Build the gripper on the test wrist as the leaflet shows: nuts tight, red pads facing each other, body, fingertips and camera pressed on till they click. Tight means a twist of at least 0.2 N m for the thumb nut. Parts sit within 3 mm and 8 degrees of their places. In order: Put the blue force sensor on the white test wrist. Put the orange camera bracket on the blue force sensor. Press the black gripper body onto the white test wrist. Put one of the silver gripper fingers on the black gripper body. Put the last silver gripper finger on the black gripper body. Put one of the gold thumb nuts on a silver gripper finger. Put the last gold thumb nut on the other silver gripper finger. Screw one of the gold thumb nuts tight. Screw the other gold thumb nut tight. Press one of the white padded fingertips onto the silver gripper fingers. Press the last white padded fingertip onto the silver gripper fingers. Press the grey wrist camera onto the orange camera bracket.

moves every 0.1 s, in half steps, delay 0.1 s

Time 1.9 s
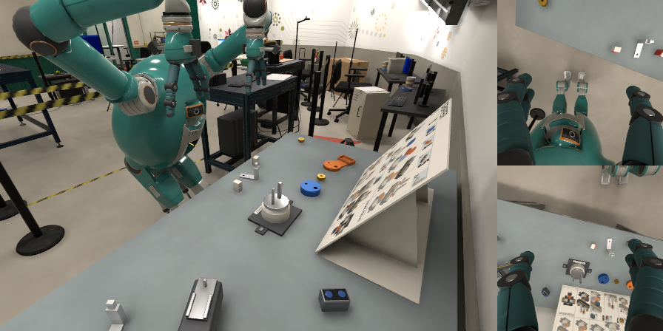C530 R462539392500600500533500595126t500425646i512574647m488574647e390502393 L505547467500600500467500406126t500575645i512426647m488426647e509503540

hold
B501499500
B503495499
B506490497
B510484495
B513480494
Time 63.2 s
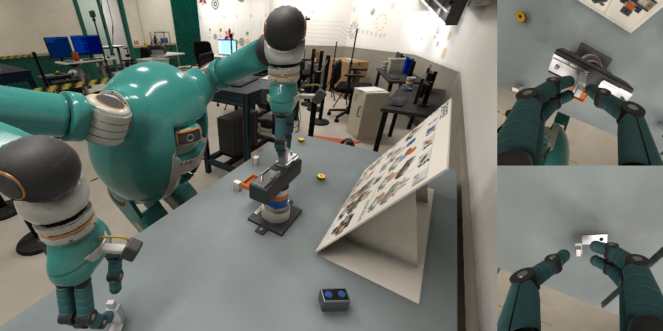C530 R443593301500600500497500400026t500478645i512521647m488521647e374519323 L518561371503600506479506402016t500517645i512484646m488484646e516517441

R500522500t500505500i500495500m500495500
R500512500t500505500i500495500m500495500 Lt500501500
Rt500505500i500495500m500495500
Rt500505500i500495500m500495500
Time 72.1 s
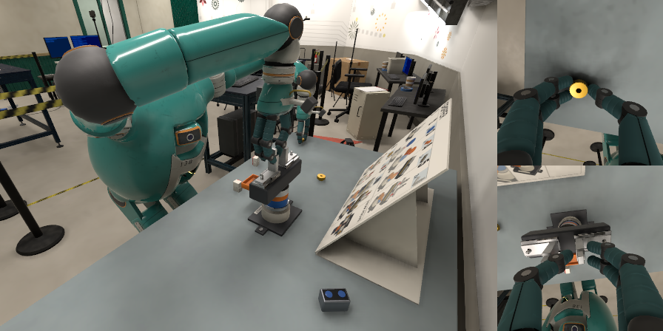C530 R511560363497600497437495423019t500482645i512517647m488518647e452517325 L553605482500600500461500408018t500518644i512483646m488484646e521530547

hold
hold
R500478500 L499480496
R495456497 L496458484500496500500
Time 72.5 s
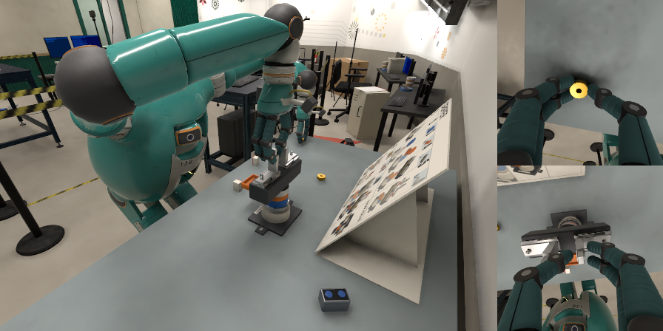C530 R511560363497600497437495423019t500482645i512517647m488518647e452516326 L553604482500600500461500408016t500517644i512484646m488484646e521530547

R470454472500506498500 L487446453500482500500
R444468444500512498500 L477446422502468500500
R424496425503518497500e406502455 L472448400502456500500e549488430
R417520419505522497500 L473450394500448500500e548484417
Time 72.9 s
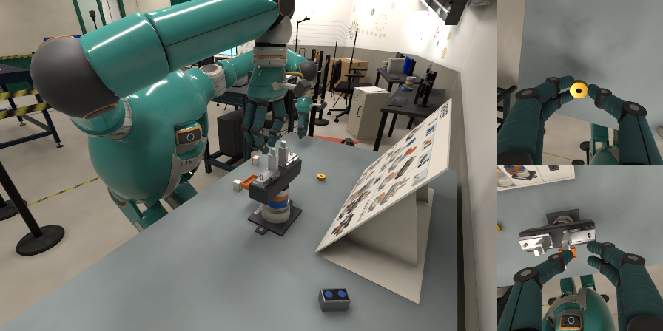C530 R503551355498600497432497426019t500481645i512517647m488518647e439515320 L549593470500600500477500403016t500517644i512484646m488484646e528528538

R422528424503520497500 L471452394500440500500e544480410
R434524436502516499500 L471454396502436500500
R451518450502512500500 L471454396501432502500
R466514464500508500500 L471454394500428502500
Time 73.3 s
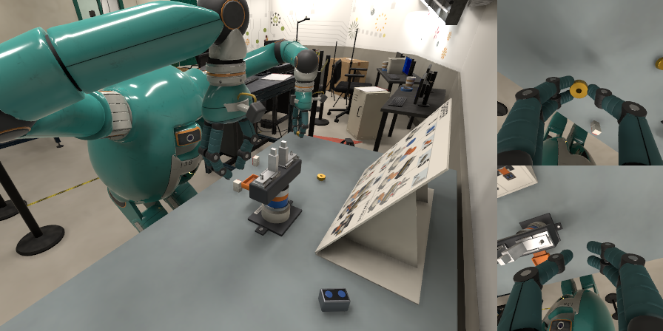C530 R486557338500600500422500437019t500481645i512517647m488518647e419519313 L543582443499600501528501404016t500517644i512484646m488484646e536524517

R482508483 L473454394500426500500
L471454394500426500500
L471454394500426500500e493462397
R502500500 L471454394500428500500
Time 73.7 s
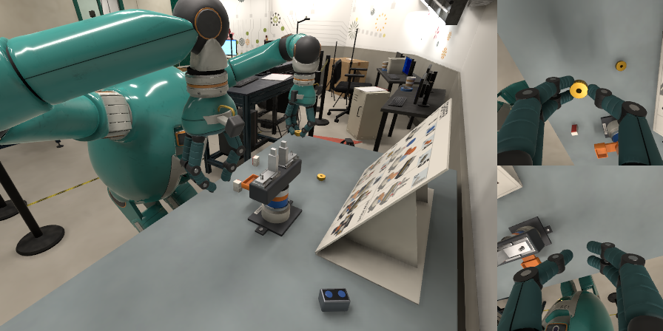C530 R484558336500600500421500439019t500481645i512517647m488518647e416520313 L537573423499600501569502428016t500517644i512484646m488484646e537517494

L471452394498432500500
L473454396498436500500
L473454396498440500500
L473458396500446502500
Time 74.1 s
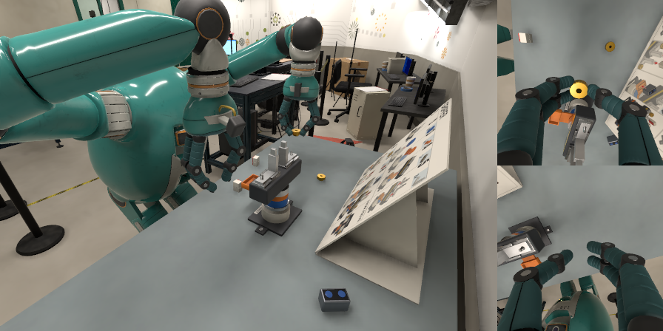C530 R484558336500600500421500439019t500481645i512517647m488518647e416519313 L531562400499600500595502470016t500517644i512484646m488484646e531511471

L473466402500458502500
L478478416498470500500
L486502449499482498500
L495522478
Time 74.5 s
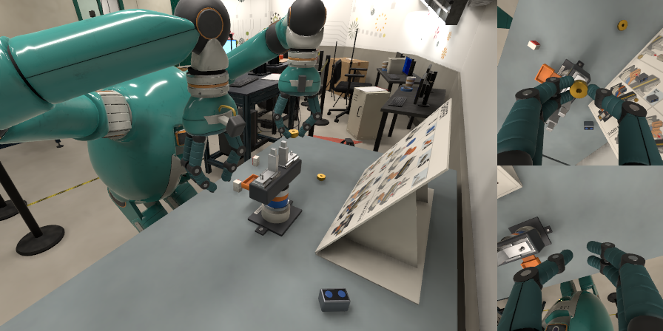C530 R484558336500600500421500439019t500481645i512517647m488518647e416519313 L526557380498600500600502500016t500517644i512484646m488484646e522510453

L500520494498498500500
L500508500
hold
hold
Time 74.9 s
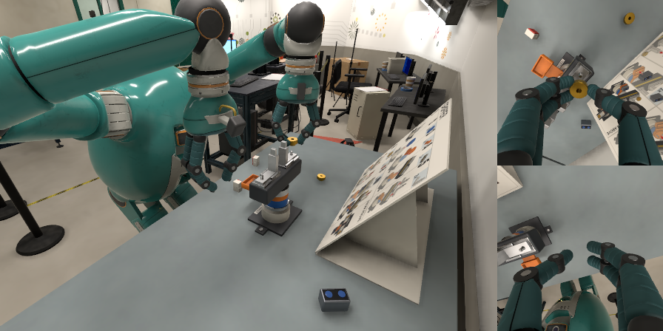C530 R484558336500600500421500439019t500481645i512517647m488518647e416519313 L526560379498600499600502500016t500517644i512484646m488484646e522511453

hold
L501504502
L503508505501500502500
L502508507
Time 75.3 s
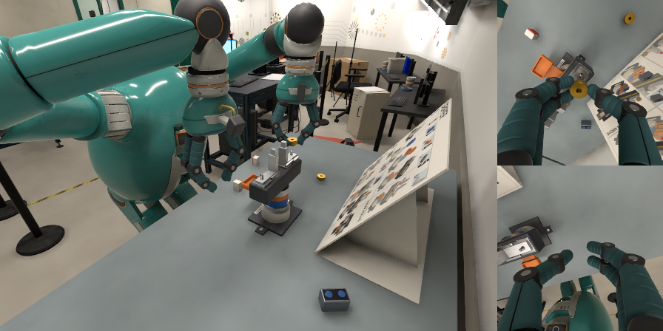C530 R484558336500600500421500439019t500481645i512517647m488518647e416519313 L526560379497600500600503501016t500517644i512484646m488484646e523511453

L500508506501500502500
L500508506501500502500
L499510504
L500510502
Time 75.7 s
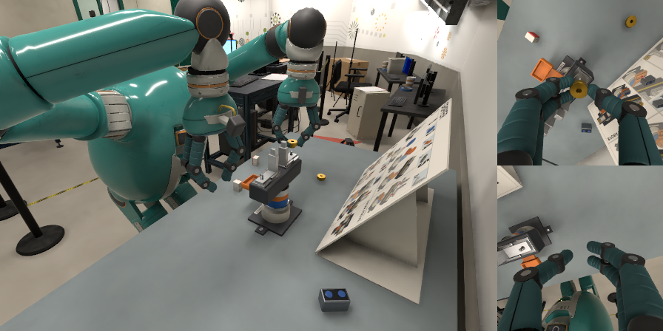C530 R484558336500600500421500439019t500481645i512517647m488518647e416519313 L526562381496600501600504501016t500517644i512484646m488484646e524512454

L500510500
L500510500
L500510500
L500510500
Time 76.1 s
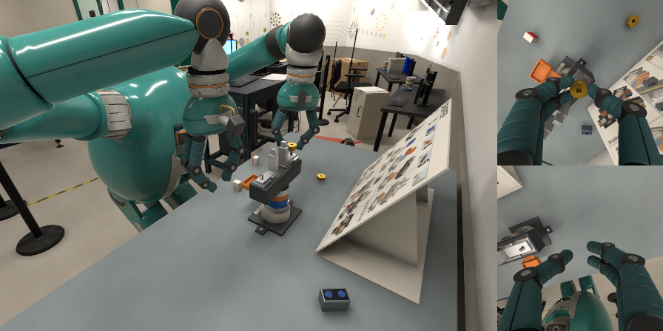C530 R484558336500600500421500439019t500481645i512517647m488518647e416519313 L526565381496600501600504501016t500517644i512484646m488484646e524513454

L500510500
L500508500
L500508500
L500508500
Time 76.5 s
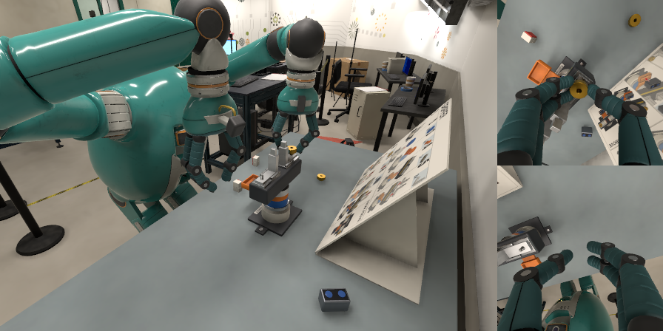C530 R484558336500600500421500439019t500481645i512517647m488518647e416519313 L526567381496600500600504501016t500517644i512484646m488484646e525514454

L500500500
hold
hold
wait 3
L500500500500544500500
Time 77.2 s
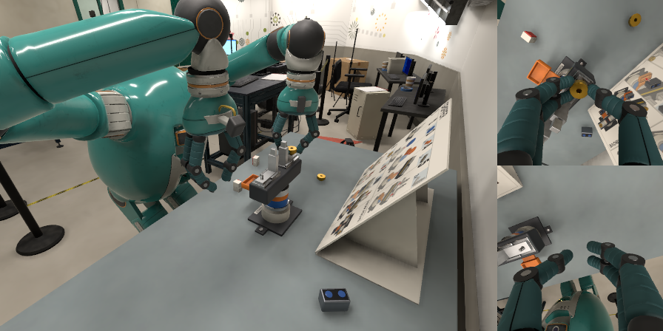C530 R484558336500600500421500439019t500481645i512517647m488518647e416519313 L526566380496600501600504497016t500518644i512484646m488484646e525514454

L500500498500588500500
L500502498500604500500
L500500498500606500500
L501500496500606498500
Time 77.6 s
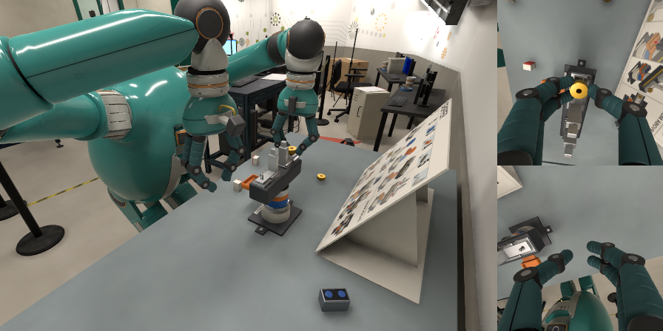C530 R484558336500600500421500439019t500481645i512517647m488518647e416519313 L526566380497600503569504428016t500517644i512484646m488484646e525517452

L501502496500606498500
L499500496500606500500t500492497i500510496
L499500496500598500500t500494498i500507497m500506498
L501500496500560500500t500498499i500503499m500502499
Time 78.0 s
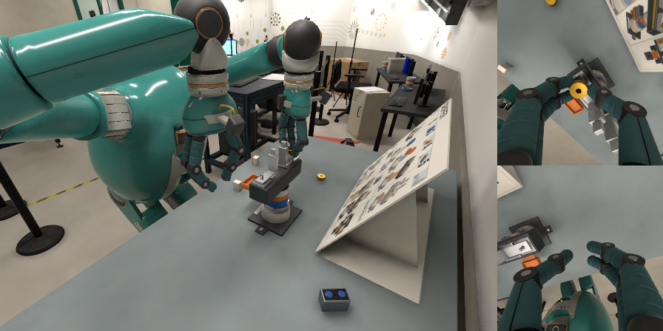C530 R484558336500600500421500439019t500481645i512517647m488518647e416519313 L526567380500600504509504401017t500517644i512484646m488484646e525519451

Lt500501500i500499500m500499500
Lt500502500i500498500m500498500
Lt500503500i500498500m500498500
hold
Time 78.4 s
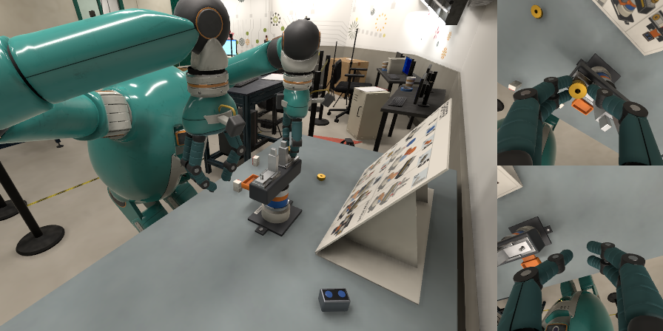C530 R484558336500600500421500439019t500481645i512517647m488518647e416519313 L526567380500600504500504400022t500519644i512481647m488481646e525520451

Lt500501500
R502498500 L500498502
R508484502500498500500 L500482508t500499500m500501499
R521472507500494500500 L505468520500498500500
R557488521500484500500 L514474557500496500500t500501500i500499500m500499500
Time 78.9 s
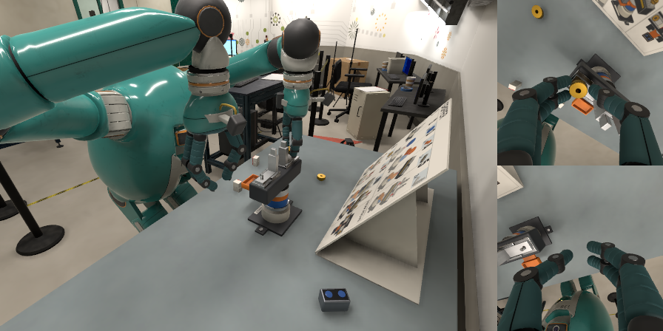C530 R485556337500600500422500438019t500481645i512517647m488518647e419518313 L526564381501600504501504400023t500520644i512480647m488481646e525518452

R589514533500470500500t500496500i500504500m500504500 L523490595500492500500t500501501
R607532542500458500500t500491500i500510500m500509500 L531504613498490501500t500502501m500498501e548492618
R609536542500450500500m500509500 L530508617498488501500i500499500
R608540540500444500500 L528510618500486502500
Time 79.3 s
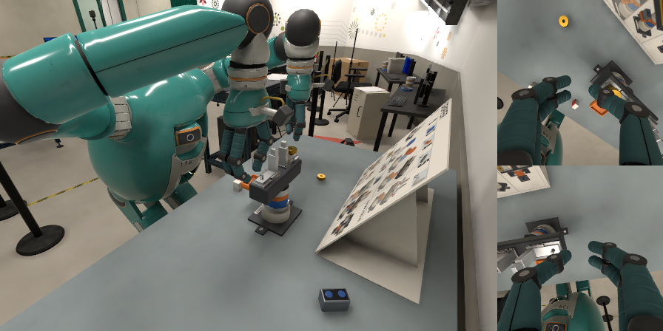C530 R507560345500600500444500417033t500474645i512525647m488524647e440520318 L532563404501600502508502400025t500521645i512479647m488479646e535516476

R608540540499438498500e600514546 L528510617500486500500t500501500
R606540546499434498500t500499500 L530510617500486500500
R600540554500432498500 L530510619500484502500
R588540568500430498500 L528510617500484502500
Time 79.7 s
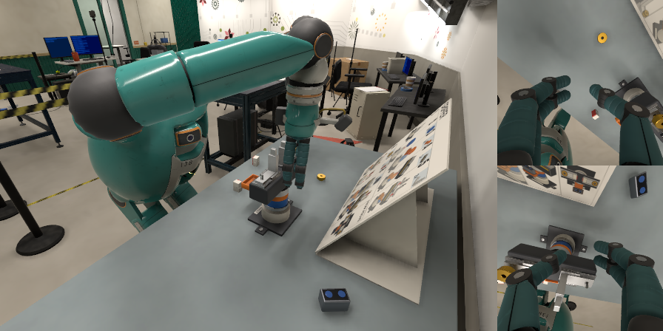C530 R527567353500600500482500402038t500472645i512527647m488527647e462525329 L537564426501600501518501402026t500522645i512479647m488479647e537519502

R576542583500430498500 L528510617500486500500e479506616
R560540596499430498500 L528510617498488500500e467502615
R546538604498432500500 L529510615498488501500
R538540609500436500500 L527510606500490502500
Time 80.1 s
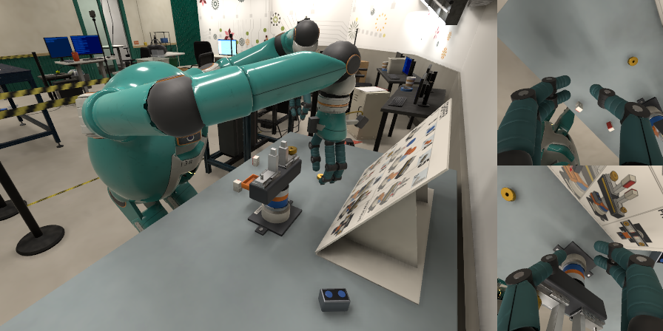C530 R543576372500600500534500406038t500472645i512527647m488527647e477529345 L543567452500600500528500404026t500522645i512479647m488479647e531520528

R536538608500440498500 L522506590500492500500
R534540608500444498500 L518506567500494498500
R535540606500450500500 L513504547
R532540595500460500500 L506502524502498500500
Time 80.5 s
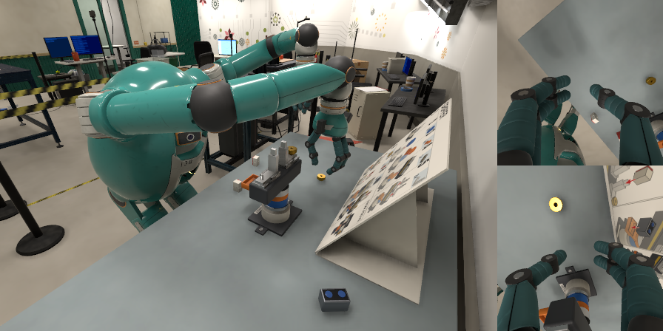C530 R552586399499600500574500433038t500472645i512527647m488527647e487535363 L548568471501600499533499406026t500522645i512479647m488479647e524522541

R525542579500470498500
R515542547500482498500
R506538518
R501524504
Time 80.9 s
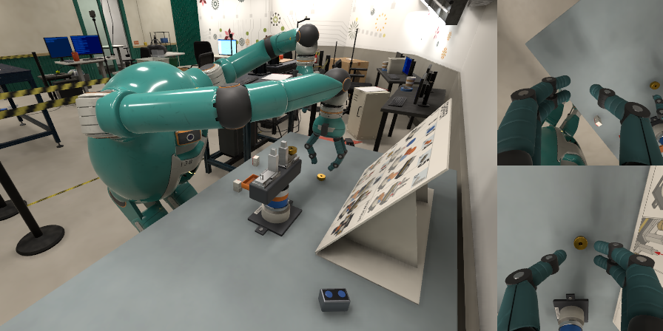C530 R555594410500600500583500445038t500472645i512527647m488527647e490539373 L548568472500600500534500406026t500522645i512479647m488479647e523522541

hold
hold
hold
R498514491500498500500
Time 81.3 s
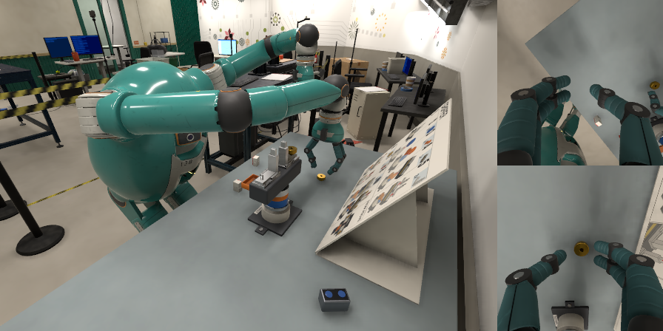C530 R555596410500600500583500444038t500472645i512527647m488527647e490540373 L548568472500600500534500406026t500522645i512479647m488479647e523522541

R496528484t500504500i500495500m500495500
R497534489t500512500i500488500m500487500 L500500500
R499532496t500512500i500488500
R500520500t500503499i500497499m500497499
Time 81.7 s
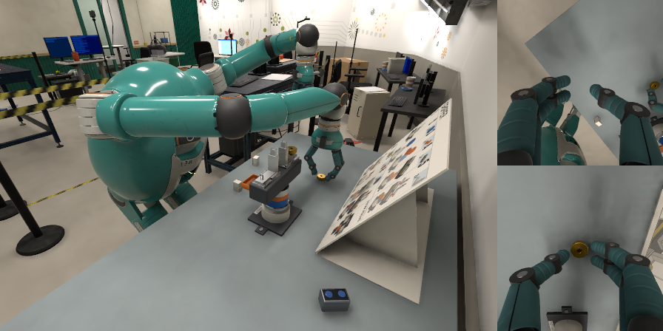C530 R555602408500600500584500445020t500481646i512518647m488518647e490543370 L548568472500600500534500406026t500522645i512479647m488479647e523522541

Rt500504498i500496498m500497498
Rt500508496i500493497m500494497
Rt500510496i500492497m500493497
Rt500508498i500493498m500495499
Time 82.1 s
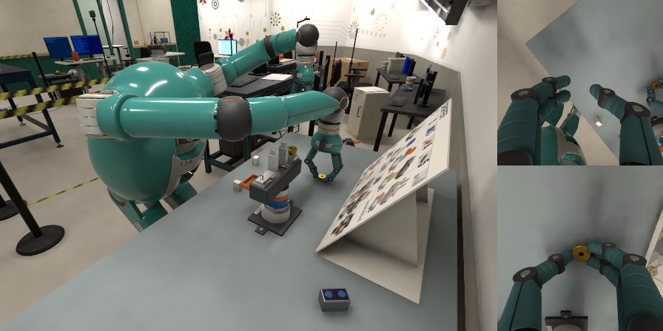C530 R555603408500600500584500445017t500483644i512518646m488515645e490544370 L548568472500600500534500406026t500522645i512479647m488479647e523522541

Rt500505499i500494499m500497500
hold
Rm500496499
R500496500i500494498
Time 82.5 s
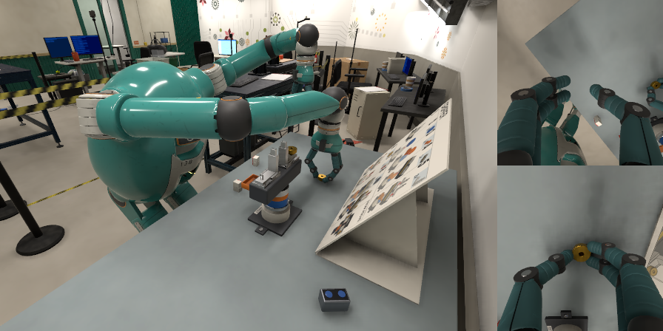C530 R555603408500600500584500445017t500482645i512517647m488515646e490544370 L548568472500600500534500406026t500522645i512479647m488479647e523522541

R499478496500502500500
R498456485500508500500t500507498i500493498m500495498
R493440453500528500500
R489430423500550500500
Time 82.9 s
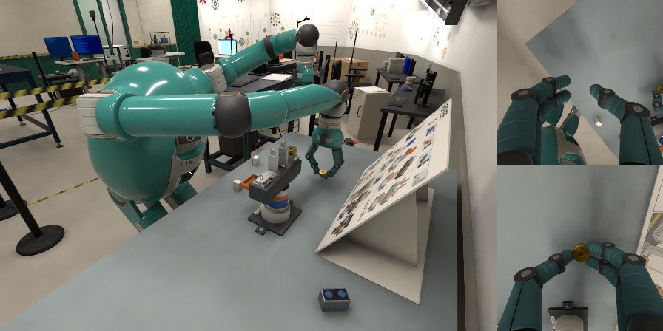C530 R554593401500600500575500433016t500482645i512517647m488515646e489539367 L548568472500600500534500406026t500522645i512479647m488479647e523522541

R485428405500570500500
R486430401500582500500
R485436403500586500500
R484438409500588500500t500508497
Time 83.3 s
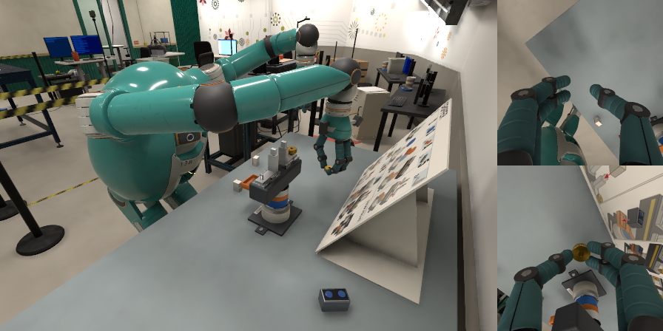C530 R551580383500600500531500405016t500482645i512517647m488515646e483531354 L548568472500600500534500406026t500522645i512479647m488479647e523522541

R478438418500590500500t500509496i500492497m500494498
R467438426501590502500t500511496i500491497m500493498
R454438437500590502500
R442436450500590500500t500510497i500490497e447458449
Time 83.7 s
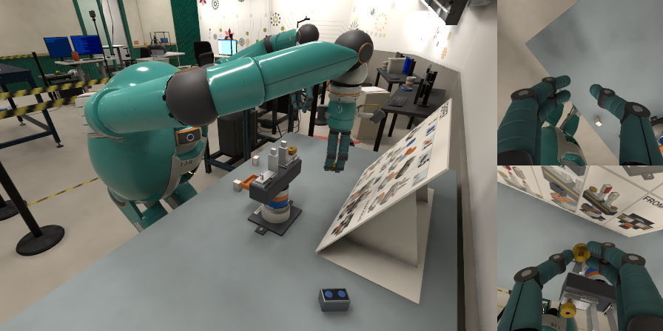C530 R542565365500600500457500410016t500483645i512517647m488514646e475524343 L548568472500600500534500406026t500522645i512479647m488479647e523522541

R429438461500590500500e437456447
R419438471500590502500
R409436477501590502500
R405434478502588500500
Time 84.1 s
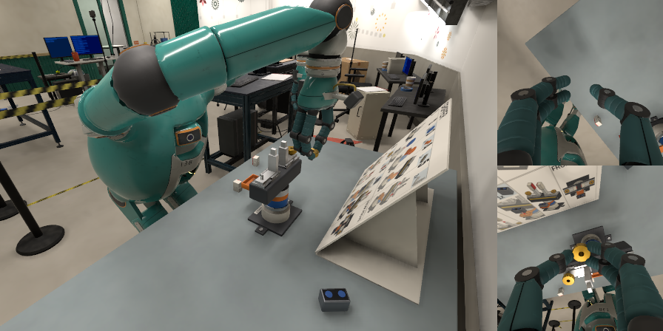C530 R526553359500600501414501449016t500483645i512517647m488514646e460515332 L548568472500600500534500406026t500522645i512479647m488479647e523523541

R396444478500580500500
R398464478500568502500
R430516484501544502500
R465562493501522502500
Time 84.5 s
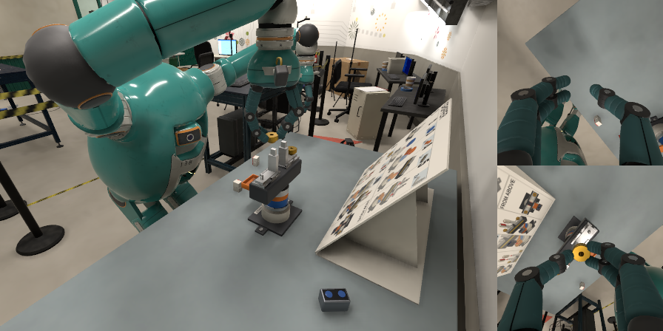C530 R506547355501600501400501495016t500483645i512517647m488514646e443512323 L548568472500600500534500406026t500522645i512479647m488479647e523522541

R488570499501508502500t500508497i500492497m500495498e482518483
R498552500t500507497i500493497
R500526500t500508497i500492497
Rt500507497i500493498
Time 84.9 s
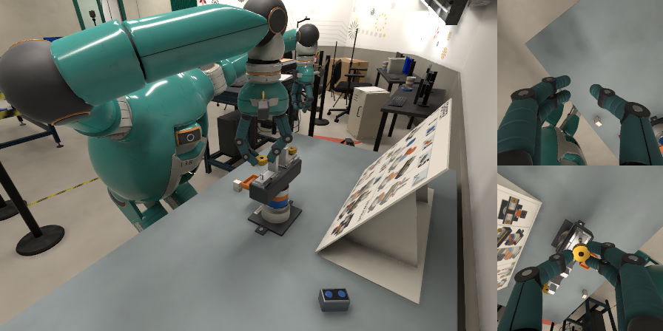C530 R505558355500600501400500499016t500483645i512517646m488514646e440515320 L548568472500600500534500406026t500522645i512479647m488479647e523522541

Ri500494498m500496498
hold
Rt500507498
R502504499498500501500
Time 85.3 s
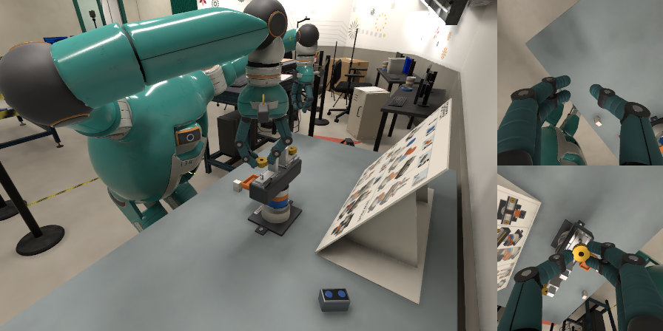C530 R505558355500600501400500499016t500483645i512517646m488515645e440515320 L548568472500600500534500406026t500522645i512479647m488479647e523522541

R503508497496500501500
R501510496496500501500
R500510498
R500510500
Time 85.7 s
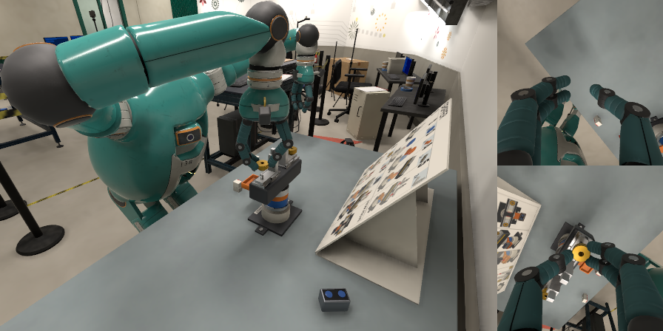C530 R505561354499600499400499499016t500482645i512517646m488514645e441516320 L548568472500600500534500406026t500522645i512479647m488479647e523522541

R500510500
R500510500
R500510500
R500510500
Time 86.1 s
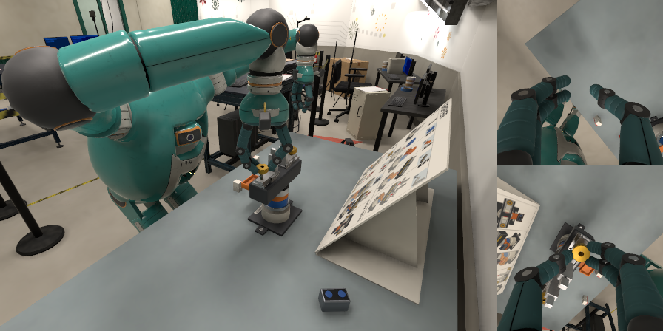C530 R505563354499600499400499499016t500482645i512517646m488514645e441517320 L548568472500600500534500406026t500522645i512479647m488479647e523522541

R500510500
R500512500
R500512500
R500508500
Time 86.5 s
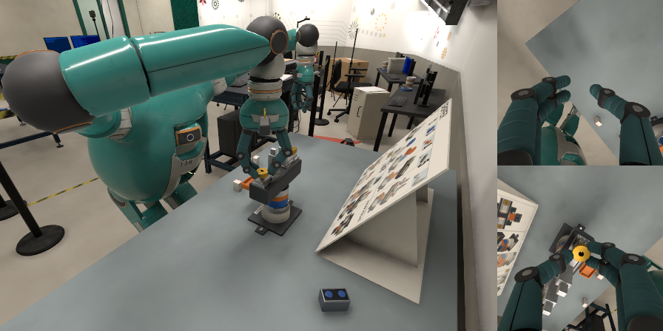C530 R505565354500600499400500499016t500483645i512518646m488515645e441518319 L548568472500600500534500406026t500522645i512479647m488479647e523522541

R500500500t500508497i500492498m500495499
hold
hold
Rm500494498
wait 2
R500500498500536500500t500506498i500493498m500496499
R501502496500572500500
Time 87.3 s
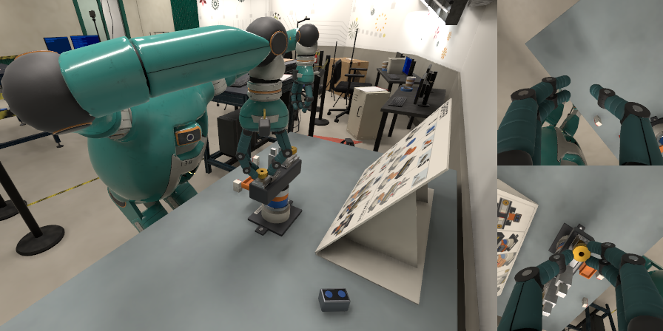C530 R505565354499600499400499509016t500483645i512517647m488515646e441518319 L548568472500600500534500406026t500522645i512479647m488479647e523522541

R501502496498584500500
R501502496498584500500t500507497m500495498
R501502494500584500500t500508497i500492498m500494498e495488503
R500500494500586500500t500509496i500491497m500493497
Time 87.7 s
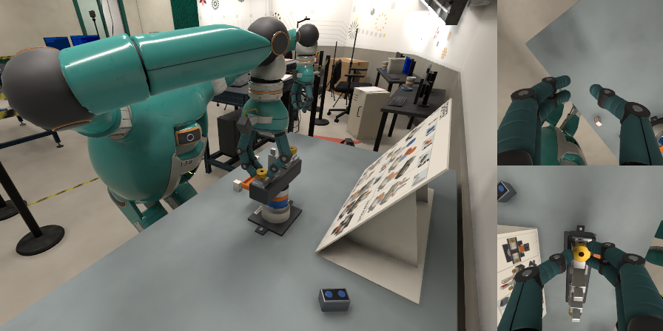C530 R506565354498600499425499566016t500483645i512517647m488515646e441516320 L548568472500600500534500406026t500522645i512479647m488479647e523522541

R500500494500586498500t500510496m500492497
R498502493500578498500t500507498i500493498m500494498
R499502496500548500500t500502499i500497499m500498499
R499500496t500499500i500501500m500501500
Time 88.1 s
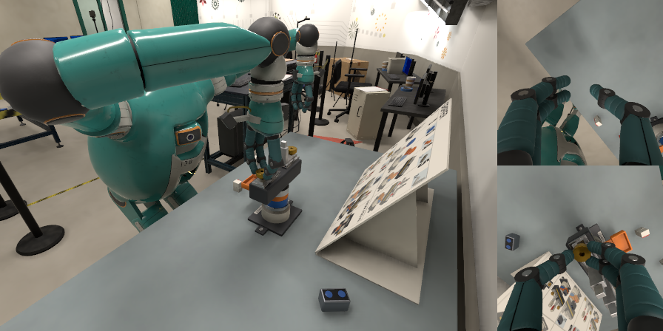C530 R505565353499600500468499595016t500483645i512518647m488515646e440515320 L548568472500600500534500406026t500522645i512479647m488479647e523522541

R499500496500500500500t500497500i500502500m500502500
Rt500496500i500503500m500503500
hold
hold
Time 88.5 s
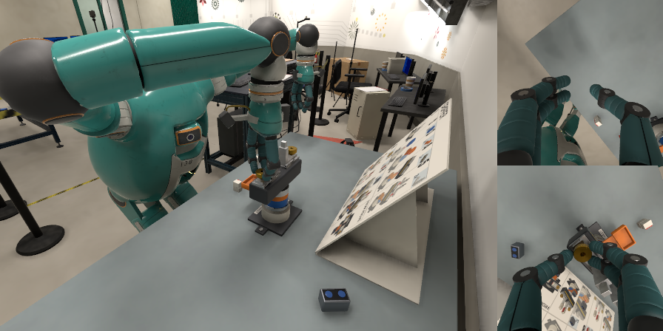C530 R505565353499600500469499595024t500479645i512521647m488520646e440515320 L548568472500600500534500406026t500522645i512479647m488479647e523522541

Ri500501500 L495496478500496500500t500505500i500495500m500495500
L487492453500492500500
L480486423500484500500
L476482401500476500500
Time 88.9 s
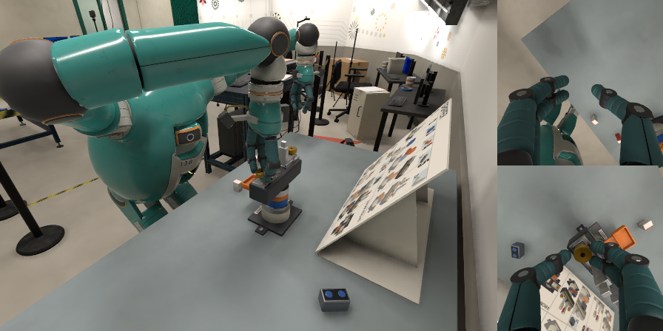C530 R505565353499600500469500595025t500479645i512522647m488520646e440515320 L546567462500600500540500408035t500527645i512474647m488475647e528522533

L473480388500468500500
L471480385500464500500e531474394
L469480385500462500500
R500500500 L469478385498458500500
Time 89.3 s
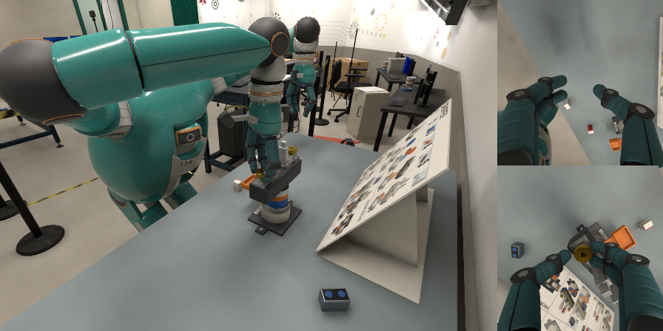C530 R505565353499600500469500595025t500479645i512522647m488520646e440515320 L541563441500600501559500419036t500527645i512474647m488474647e536517510

Rm500498499 L470480383498458500500
L472480383500458500500
L471480385500458500500
L469480385498460500500
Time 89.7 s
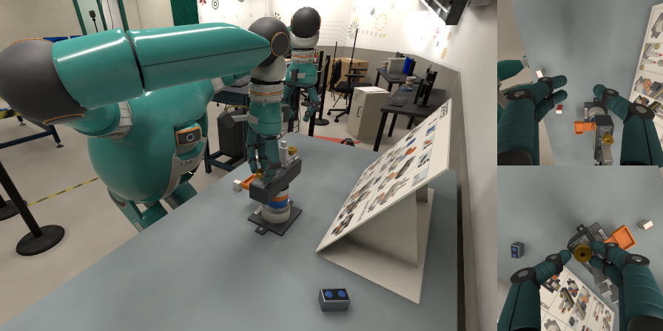C530 R505565353499600500468500595025t500479645i512522647m488519646e440515320 L534558415500600501581501442036t500527645i512474647m488474647e535513485

L469480385498464500500e464478390
L471482385498466500500
L475488395498474500500
L479500412498480500500
